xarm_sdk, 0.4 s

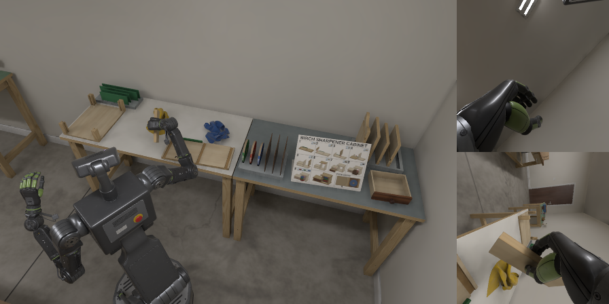R 435 -499 253, 57 -44 -69, 67 74 9, 13, tips 15 32 124, 24 60 125, 6 61 125, -10 43 56, -22 42 51. L 398 171 375, 67 -69 25, 19 -17 -97, 28, tips 15 -25 124, 22 -69 125, 4 -69 125, -13 -69 122, -28 -71 110. Base. Camera -903 212 1528, 49 -50 -71, -70 -71 1
right.set_servo_cartesian([435.1, -499.0, 252.8, 172.5, 45.5, 132.3])
right.set_gripper_position(118)
right.move_thumb(15.2, 32.4, 124.0)
right.move_index(23.6, 60.3, 125.2)
right.move_middle(6.4, 61.1, 124.7)
right.move_ring(-10.1, 43.0, 56.0)
right.move_little(-22.2, 41.8, 51.1)
left.set_servo_cartesian([398.3, 171.4, 375.4, -75.4, 1.1, -135.5])
left.set_gripper_position(251)
left.move_thumb(15.5, -25.2, 124.1)
left.move_index(21.5, -68.7, 125.0)
left.move_middle(3.6, -68.5, 125.3)
left.move_ring(-12.8, -69.1, 121.6)
left.move_little(-27.8, -71.0, 109.6)
base.move(0.0, 0.0, 0.0)

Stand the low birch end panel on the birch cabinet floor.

right.set_servo_cartesian([426.4, -530.0, 164.7, 165.9, 44.9, 115.1])
right.set_gripper_position(0)
right.move_thumb(15.6, 46.2, 119.4)
right.move_index(22.1, 52.1, 122.4)
right.move_middle(6.1, 56.1, 122.6)
right.move_ring(-10.6, 42.4, 55.9)
right.move_little(-21.4, 41.0, 51.0)
left.set_servo_cartesian([398.3, 171.6, 375.3, -75.4, 1.1, -135.5])
left.set_gripper_position(250)
left.move_thumb(15.5, -24.7, 123.9)
left.move_index(21.5, -68.9, 125.1)
left.move_middle(3.6, -68.7, 125.3)
left.move_little(-27.8, -71.1, 109.6)
